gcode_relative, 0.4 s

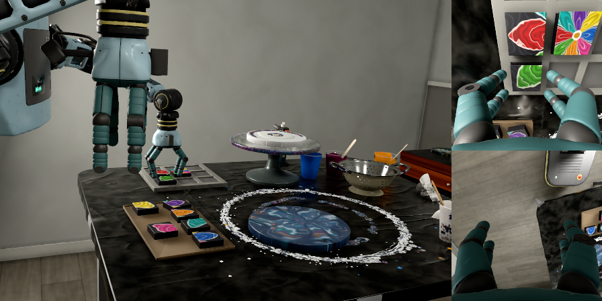R 319 -428 308, 0 0 -100, 0 100 0, 112, tips 19 -66 131, 19 66 131, -19 66 131, -19 -66 131. L 387 370 49, 0 0 -100, 97 25 0, 61, tips 19 38 130, 19 -39 131, -19 -39 131, -19 38 131. Base. Camera 365 -987 440, 15 96 -23, 99 -14 6

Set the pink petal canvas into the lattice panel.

T2 G91 G1 X-2.3 Y-71.4 Z15.2 A0.0 B-0.1 C-16.4 S62.2
